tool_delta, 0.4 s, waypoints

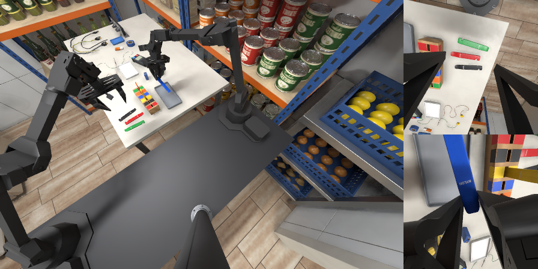R -249 541 618, -23 94 -24, -55 -33 -76, 19. L -360 455 362, 4 100 2, -82 4 -57, 66. Camera 1485, 0 90 44, 100 0 0

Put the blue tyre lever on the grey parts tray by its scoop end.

R507474530517523539490 L500500500500500500500
